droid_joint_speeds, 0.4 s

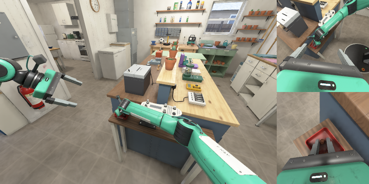R joints 67 -7 -81 59 -136 57 20, 709 221 24, 48 34 -81, 74 -65 16, 25. L joints 36 85 -8 124 118 -68 137, 469 324 373, 41 -64 -65, -91 -26 -32, 110. Torso joints 588. Base. Camera 143 13 618, 83 9 -55, 11 -99 0

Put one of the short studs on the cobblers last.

[0.12, 0.22, 0.03, 0.52, 0.02, 0.27, 0.08, 0.73, 0.00, 0.00, 0.00, 0.00, 0.00, 0.00, 0.00, 0.00, 0.000, 0.000, 0.000, 0.000]
